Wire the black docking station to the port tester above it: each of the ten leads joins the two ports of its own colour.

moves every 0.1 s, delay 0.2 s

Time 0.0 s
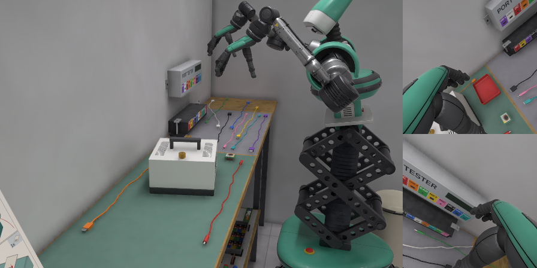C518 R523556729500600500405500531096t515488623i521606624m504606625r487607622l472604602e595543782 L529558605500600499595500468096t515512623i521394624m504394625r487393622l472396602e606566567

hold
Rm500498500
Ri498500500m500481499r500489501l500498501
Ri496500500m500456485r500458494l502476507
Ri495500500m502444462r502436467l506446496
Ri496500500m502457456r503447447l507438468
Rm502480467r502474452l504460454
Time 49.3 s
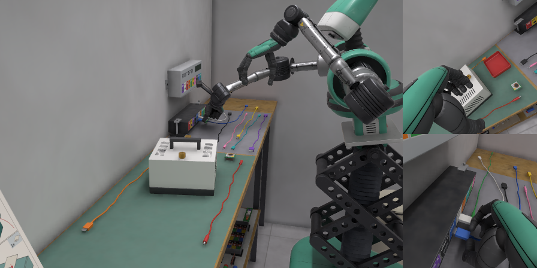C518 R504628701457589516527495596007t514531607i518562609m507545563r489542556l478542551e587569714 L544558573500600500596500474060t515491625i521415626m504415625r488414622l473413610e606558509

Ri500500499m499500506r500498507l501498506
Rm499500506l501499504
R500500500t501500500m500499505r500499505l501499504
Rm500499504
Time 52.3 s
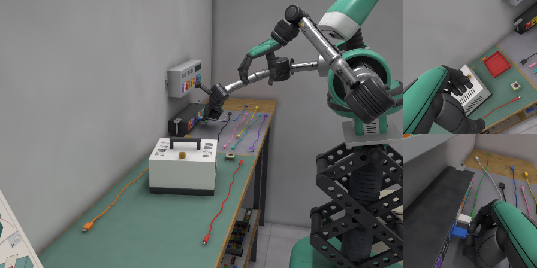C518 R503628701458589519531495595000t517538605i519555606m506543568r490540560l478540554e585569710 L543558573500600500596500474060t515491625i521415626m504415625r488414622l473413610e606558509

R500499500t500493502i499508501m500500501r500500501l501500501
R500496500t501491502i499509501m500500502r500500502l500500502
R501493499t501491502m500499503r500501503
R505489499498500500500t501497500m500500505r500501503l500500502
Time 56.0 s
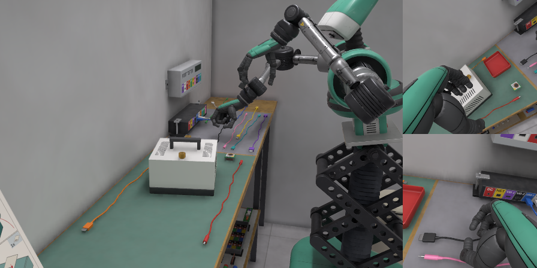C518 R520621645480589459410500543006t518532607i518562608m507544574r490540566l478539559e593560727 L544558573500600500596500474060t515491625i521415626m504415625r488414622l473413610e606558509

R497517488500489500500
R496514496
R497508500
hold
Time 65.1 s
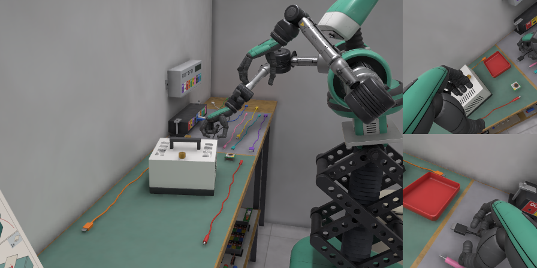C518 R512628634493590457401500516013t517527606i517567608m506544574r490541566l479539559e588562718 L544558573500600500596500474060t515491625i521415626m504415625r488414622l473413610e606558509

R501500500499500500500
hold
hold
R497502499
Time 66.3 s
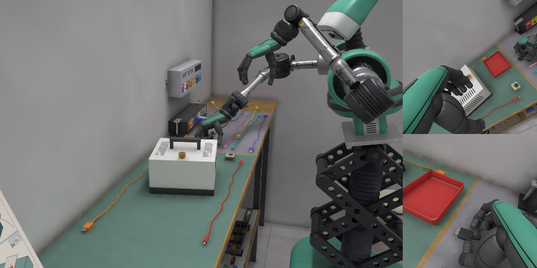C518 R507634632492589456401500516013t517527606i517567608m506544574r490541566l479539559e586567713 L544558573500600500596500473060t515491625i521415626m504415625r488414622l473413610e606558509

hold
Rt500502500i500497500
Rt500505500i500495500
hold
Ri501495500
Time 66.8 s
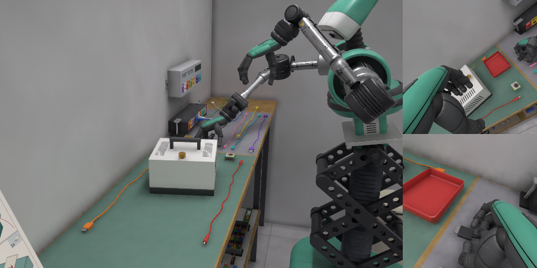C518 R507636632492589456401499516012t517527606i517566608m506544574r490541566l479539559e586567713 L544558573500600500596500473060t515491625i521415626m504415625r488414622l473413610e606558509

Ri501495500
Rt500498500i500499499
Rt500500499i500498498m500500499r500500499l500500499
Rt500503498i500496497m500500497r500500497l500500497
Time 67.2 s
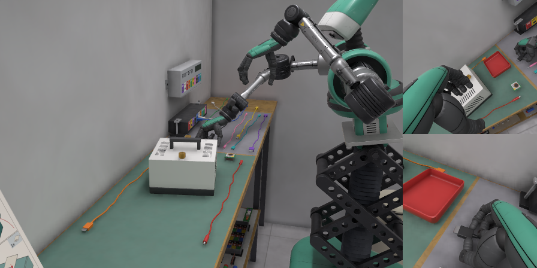C518 R507636632492589456401499516007t518531606i518562608m506544574r490541566l479539559e586567713 L544558573500600500596500474060t515491625i521415626m504415625r488414622l473413610e606558509

Rt500502499i500497499l501500497
Rt500502500i500498500m500500497r500500497
Rm500500497r500500497l501501498
Rm500500497
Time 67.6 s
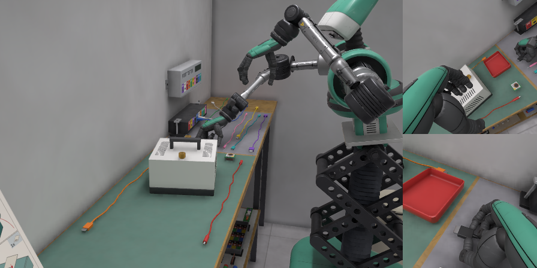C518 R507636632492589456401499516006t518531605i518562607m506544571r490540563l479539557e586567713 L544558573500600500596500474060t515491625i521415626m504415625r488414622l473413610e606558509

Ri501497499m500500497r500500497l500501498
Rt500502499i501496499m500500497l500500498
Rm500500497r500501497l500500498
Rm500500497l500501498
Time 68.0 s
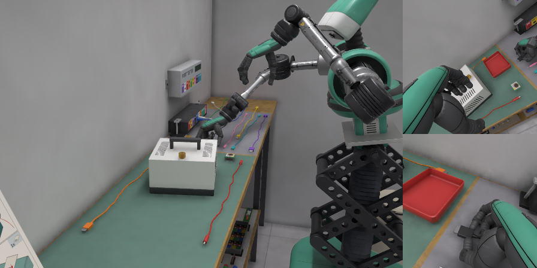C518 R507636632492589456401499516006t518532606i518562608m506544567r490540560l479540554e586567713 L544558573500600500596500473060t515491625i521415626m504415625r488414622l473413610e606558509

Rm500501498r500501498
R500498499t500503498i501495498m500501498r500501498l500501499
R500494499t500504498l500501499
R500490499t500503499
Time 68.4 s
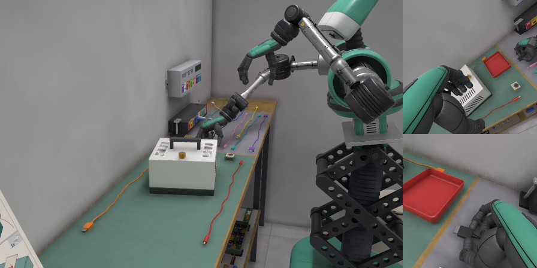C518 R507636632492589456401499516006t518532606i518562608m506545564r490541558l479541552e586567713 L544558573500600500596500473060t515491625i521415626m504415625r488414622l473413610e606558509

R500489500t500501499i500497498r499501499
R500490501i500497499m500500501r499500501l500499501
R500491500m500499502
Rt499500500m500499503r500500502l501499502
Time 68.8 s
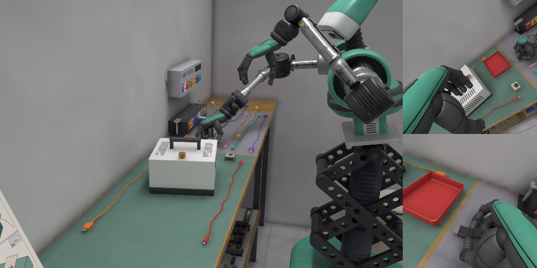C518 R507632632492589456401499516006t518532606i518562608m506545563r490542557l478542551e586565714 L544558573500600500596500474060t515491625i521415626m504415625r488414622l473413610e606558509

hold
hold
hold
R502494500t500502499i500497498
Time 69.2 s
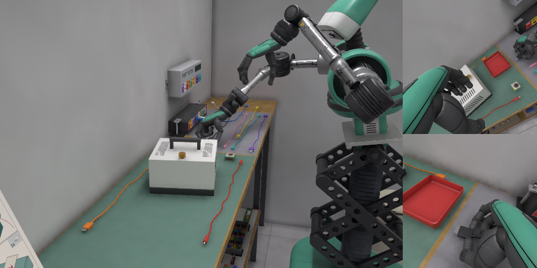C518 R507630632492589456401499516006t518531606i518562608m506544566r490542559l479541553e586565714 L544558573500600500596500473060t515491625i521415626m504415625r488414622l473413610e606558509

R504488502500502500500i500496498m500500499
R505483508500507500500t501504498i501495498r500500499l500500499
R505483515500513500500m500501498e503488509
R504485520501516500500r500500498
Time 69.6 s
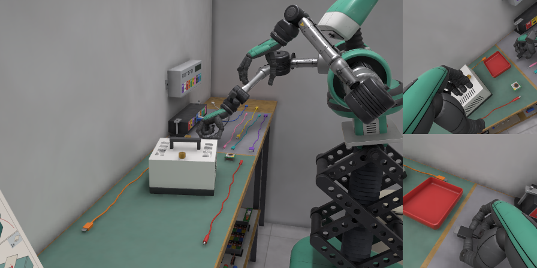C518 R508626633490589456402499520006t518531606i518562608m506544566r490542559l479541553e587563716 L544558573500600500596500473060t515491625i521415626m504415625r488414622l473413610e606558509

R502490522501518499500t500505498i501494497m500501498r500501498l500501499
R501492521501518499500i501493497
R501494521501518499500t500507497i501492496
R501495522501518499500i501491496m500500499l500500499
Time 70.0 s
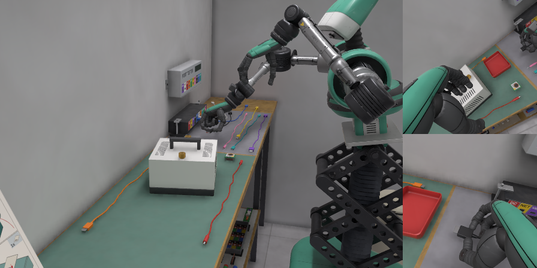C518 R509622642480590460410500544006t518532606i518561608m506545564r490543557l478542552e588559719 L544558573500600500596500474060t515491625i521415626m504415625r488414622l473413610e606558509

R501495522501518499500i501492496
R500495521501518499500t500504498i501495498r500500499
R500496521501519499500
R500497521501519499500
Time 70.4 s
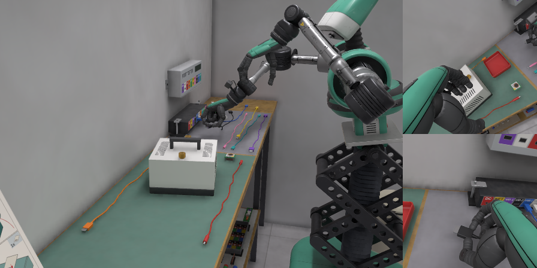C518 R509619651472590467424500566006t518532606i518561608m506545563r490543556l478542551e588558719 L544558573500600500596500473060t515491625i521415626m504415625r488414622l473413610e606558509

R501497521501518500500
R501498521501518500500m500500501r500500501l501500501
R501499521501518499500
R500500521501518498500
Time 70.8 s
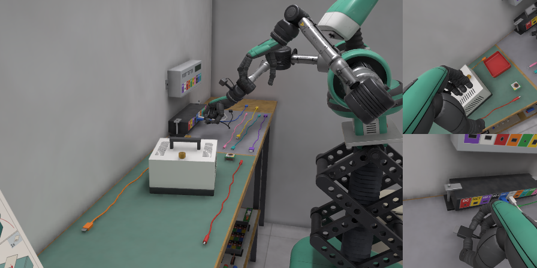C518 R509618661465591477445500583006t518532606i518561608m506545563r490543556l478542551e588558719 L544558573500600500596500473060t515491625i521415626m504415625r488414622l473413610e606558509

R500501521501518499500
R500501521501519499500
R501502521501519499500
R500502522500518499500
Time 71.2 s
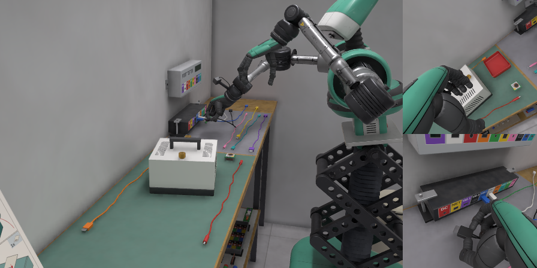C518 R509619670462591488469500595006t518532606i518561608m506545564r490543557l478542552e587559717 L544558573500600500596500473060t515491625i521415626m504415625r488414622l473413610e606558509

R500503522500518499500
R500503521500518499500
R500504521501518499500
R499504522500518499500
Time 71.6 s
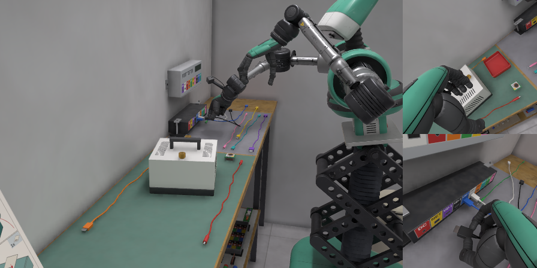C518 R509620680461592498495500600006t518532606i518561608m506545564r490543557l478542552e586560715 L544558573500600500596500474060t515491625i521415626m504415625r488414622l473413610e606558509

R498505522500518499500
R492510520500516499500
R487514518500513500500
R486513512501508500500
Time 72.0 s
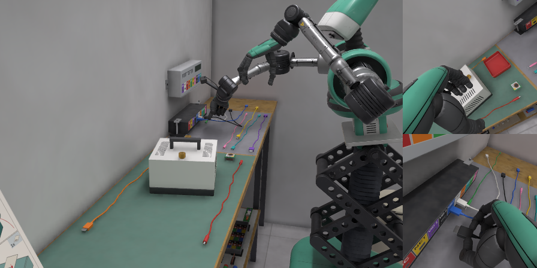C518 R507623689463593508520500598006t518532606i518561608m506545564r490543557l478542552e585563711 L544558573500600500596500474060t515491625i521415626m504415625r488414622l473413610e606558509

R489510506i501494497
R494505502t500506498i501493497m500500499r500500499
Rt500504499i501494498l500500499
hold
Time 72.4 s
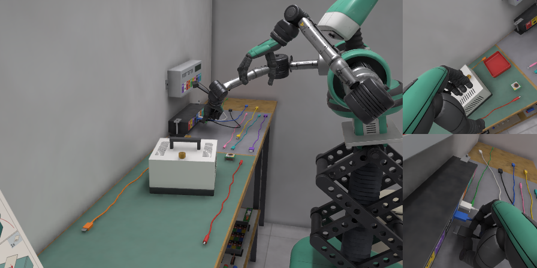C518 R503628692464593511527499596006t518532606i518561608m506545564r490543557l478542552e583566705 L543558573500600500596500474060t515491625i521415626m504415625r488414622l473413610e606558509

Rt500504498
Rm500500501l500500501
R498500501499498501500
R496500502498496502500
R495500502
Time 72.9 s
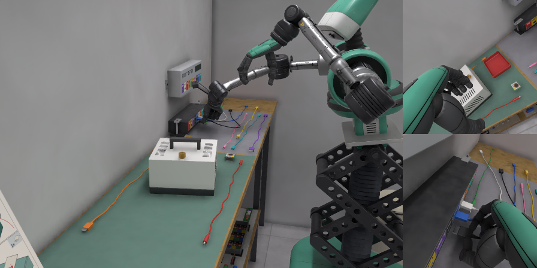C518 R503628692464593511527499596007t518531607i518561609m506545563r490543556l478542551e584566706 L544558573500600500596500473060t515491625i521415626m504415625r488414622l473413610e606558509

R495501502
R495501501
R496501500
Rt500505498i501494497
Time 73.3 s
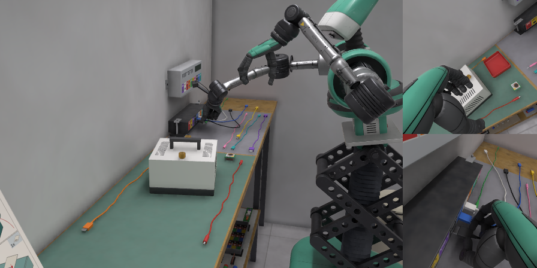C518 R501628693462592508524501597007t518531607i518561609m506545564r490543556l478542552e584566706 L544558573500600500596500474060t515491625i521415626m504415625r488414622l473413610e606558509

R498501501t500506497i501493496m500500499l501500499
Rt500507497i502492496
Rt500508496i502491496
Rt500511494i502488494
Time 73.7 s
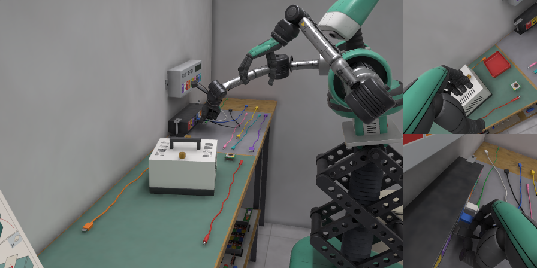C518 R500628693462592509524501597007t518531607i518561608m506545563r490543556l478542551e584566706 L544558573500600500596500473060t515491625i521415626m504415625r488414622l473413610e606558509

R497501501501501501500t502519490i504482489m500500501r499500501l500500501
R496501501502502502500t503524485i505477484
R495500501503504504500
R494500502503505505500t503525485m500500499r500500499l500500499
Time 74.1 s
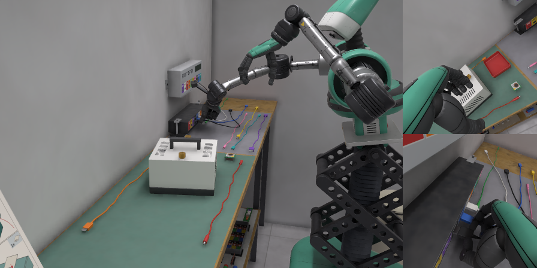C518 R500628693462592510525500597006t518531607i518561608m506545563r490543556l478542551e583566704 L544558573500600500596500474060t515491625i521415626m504415625r488414622l473413610e606558509

R494500503502504504500
R494500503502503503500i505476484
R494501503
hold
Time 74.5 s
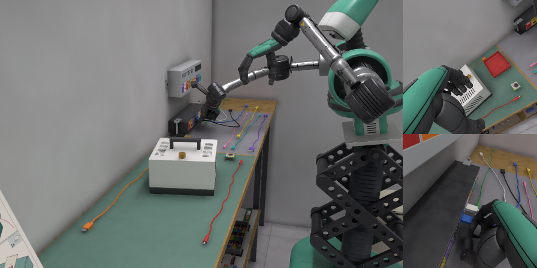C518 R499627693457589516530498595006t516532606i518561608m506545563r490542556l478542551e583567702 L544558573500600500596500473060t515491625i521415626m504415625r488414622l473413610e606558509

hold
hold
hold
hold
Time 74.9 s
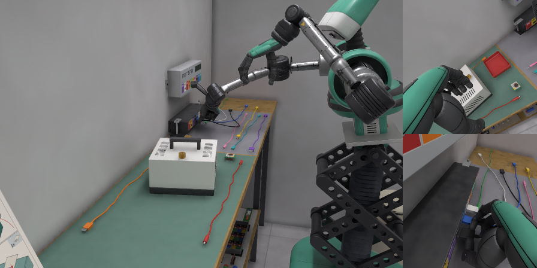C518 R498627694457589517532497595006t515532606i518562609m506545563r490542556l478542551e583567701 L544558573500600500596500473060t515491625i521415626m504415625r488414622l473413610e606558509

R498500501t503513494i502486493
R501500500t501500500i500499500
R504501499500498499500t500499500i500501500
R508501498501496499500t500498500i500502500
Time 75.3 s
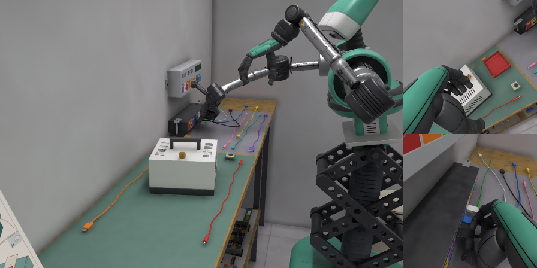C518 R498627694456588517531497595006t515532606i518562609m506545563r490542556l478542551e583567701 L544558573500600500596500474060t515491625i521415626m504415625r488414622l473413610e606558509

R511501498501495499500t499497500i500503500
R511501498501495499500
R506500497t500499500i500502500m500499502r500499502l500499501
R501500496t502500500i500501499m500499506r500497503
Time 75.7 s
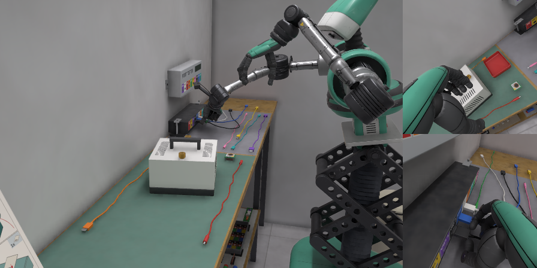C518 R502628693457589515525496597010t515529607i518565609m506545563r490542556l478542551e584566707 L544558573500600500596500473060t515491625i521415626m504415625r488414622l473413610e606558509

Rm500498507r500498506l501498505
Rt502500500i500500499m500499507r500499504l501499504
Rm500500506r500500503l500500505
Rr500500502l501499504
